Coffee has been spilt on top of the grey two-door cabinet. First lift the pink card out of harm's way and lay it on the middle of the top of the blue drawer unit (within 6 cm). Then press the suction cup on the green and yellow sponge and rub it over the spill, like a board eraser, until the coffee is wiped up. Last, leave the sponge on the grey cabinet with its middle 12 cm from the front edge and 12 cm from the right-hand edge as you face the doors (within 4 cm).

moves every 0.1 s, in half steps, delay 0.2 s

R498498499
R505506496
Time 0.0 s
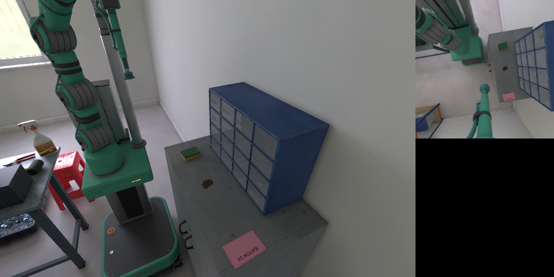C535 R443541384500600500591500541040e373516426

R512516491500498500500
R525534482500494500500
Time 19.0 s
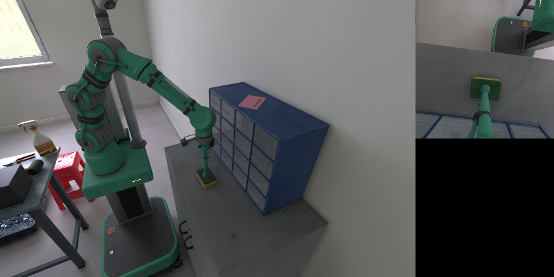C535 R494664407500600500434500576040e415532421

R533500419
R533500419
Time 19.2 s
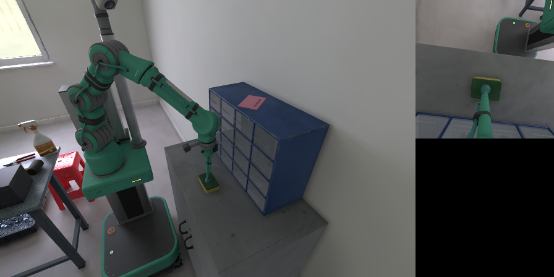C535 R497664399500600501435499576040e418534417

R529500426
R522498445
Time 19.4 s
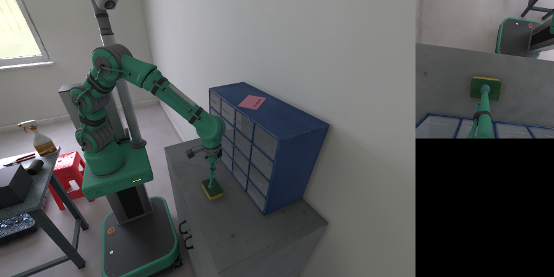C535 R501664390500600501434499576040e422536413

R513498468
R504500486
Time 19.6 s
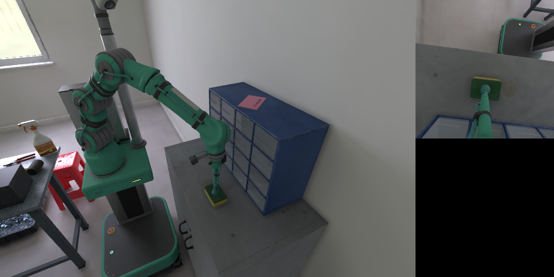C535 R504664382500600501435499576040e425539409

R500498496
hold
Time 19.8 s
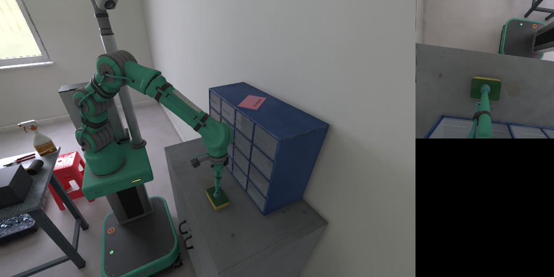C535 R505664380500600501435499576040e426540408

hold
hold
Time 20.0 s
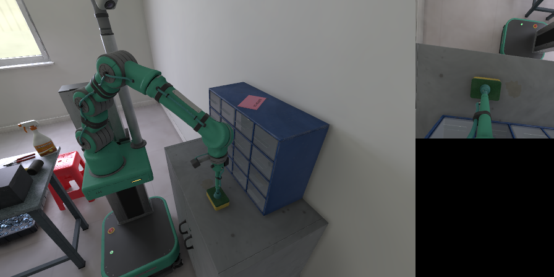C535 R506664379500600500435500576040e426540407

R504500486
R512500470
